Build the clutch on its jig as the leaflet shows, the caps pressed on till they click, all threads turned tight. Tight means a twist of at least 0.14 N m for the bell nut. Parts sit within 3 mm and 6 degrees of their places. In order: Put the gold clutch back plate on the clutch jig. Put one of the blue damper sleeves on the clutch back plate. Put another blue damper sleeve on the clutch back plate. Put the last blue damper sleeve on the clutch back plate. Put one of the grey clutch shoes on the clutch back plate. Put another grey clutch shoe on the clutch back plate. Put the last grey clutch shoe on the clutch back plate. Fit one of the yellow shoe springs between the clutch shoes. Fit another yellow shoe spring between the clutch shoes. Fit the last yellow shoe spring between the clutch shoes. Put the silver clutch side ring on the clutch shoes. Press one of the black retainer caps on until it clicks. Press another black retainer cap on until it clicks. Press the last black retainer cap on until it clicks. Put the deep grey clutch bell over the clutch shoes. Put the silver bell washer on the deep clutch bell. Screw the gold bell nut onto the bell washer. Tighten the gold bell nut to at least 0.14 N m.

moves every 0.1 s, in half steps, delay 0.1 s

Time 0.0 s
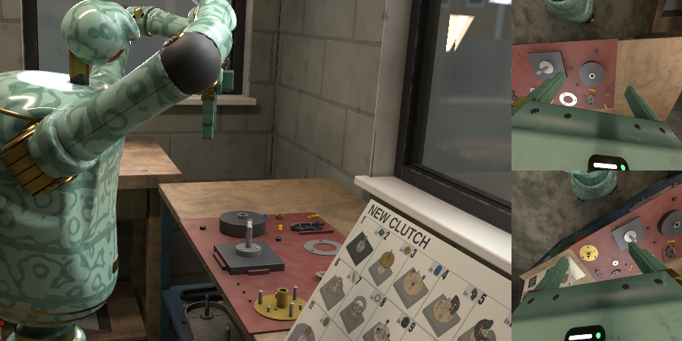C514 R484557559500600500497500600110e481518488 L479570651500600499497501600110e414509683

hold
B502501504
B506505513
B512510525
B517515536
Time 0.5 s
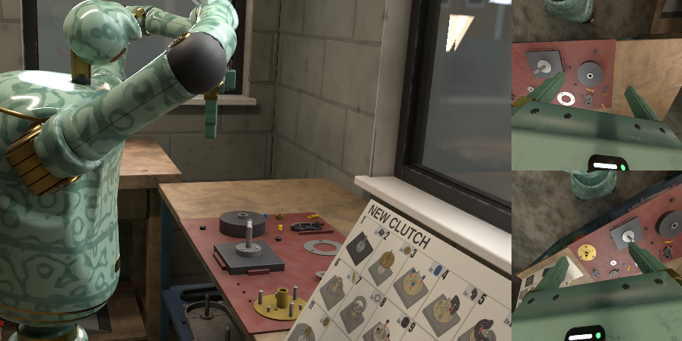C514 R485557562500600500495500600110e483518491 L478569654500600500494500600110e413508684

R503500505 L503502505 B521518545
B523520549
B523520550
B522519547
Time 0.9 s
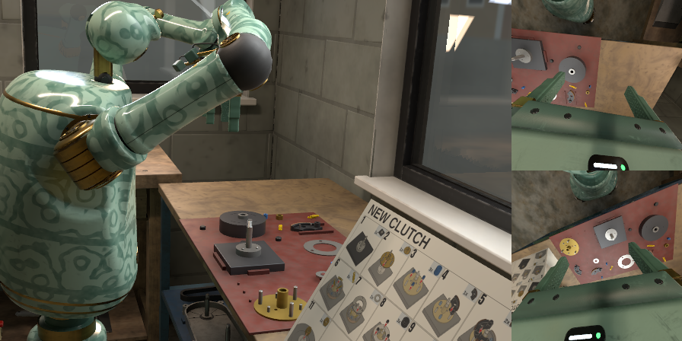C514 R494557583500600500481500598110e500518510 L474570673500600499480501598110e406509693

B519516541
B514512531
B509507518
hold
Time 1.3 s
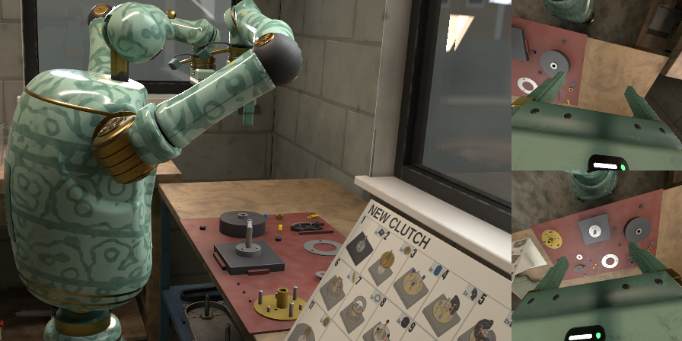C514 R498558601500600500470500596110e514518531 L469570688500600499470501595110e398509701

hold
hold
hold
hold
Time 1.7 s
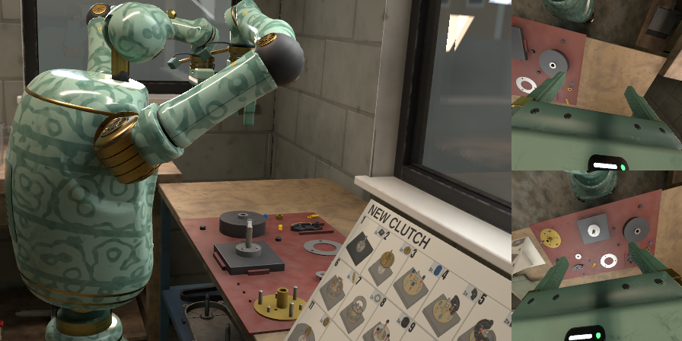C514 R499557601500600500470500595110e515518533 L469570688500600500469501595110e397509702

hold
hold
hold
L498498503498498499500
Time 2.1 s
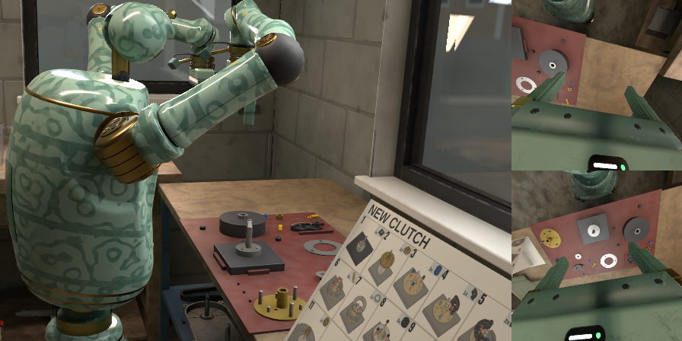C514 R499557601500600500470500595110e515518533 L469570688500600500469501595110e397509702

L497498512498496496500
L496498523495494492500
L492498533492490490500
L491500539488488488500
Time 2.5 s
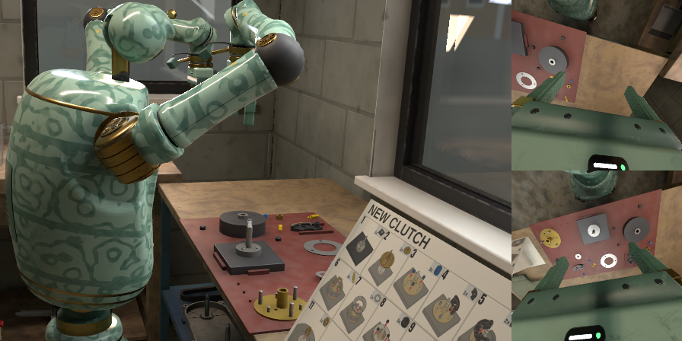C514 R499557601500600500470500595110e515518533 L468570692504600496466505594110e395511703

L490506543487486487500
L491512546484486488500e465564530
L494522545482488487500e469576535
L499532544479490488500e474586536
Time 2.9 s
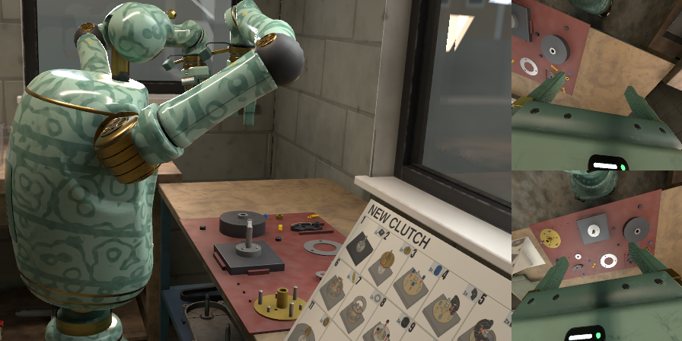C514 R499557601500600500470500595110e515518533 L466571702515598486457520588110e386523709

L506540536477494488500e490594536
L518550525477498488500e506600536
L532556512477502491500e525598536
L546558497480508495500e547594535
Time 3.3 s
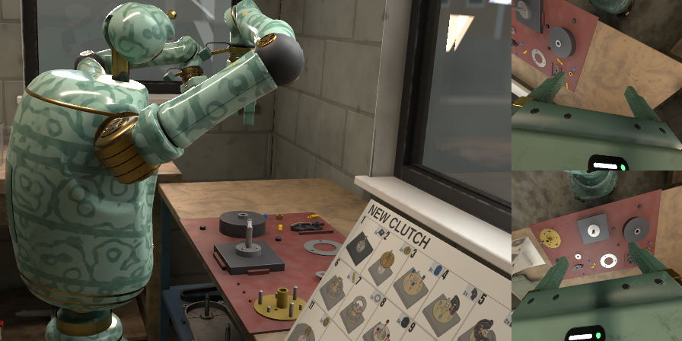C514 R499557601500600500470500595110e515519533 L469581709525592469457539581110e384543717

L560556482486516496500e565584532
Re500502500 L570552470489522498500e583572524
L576544459495524501500e594556519
L578530451502528501500e603532511
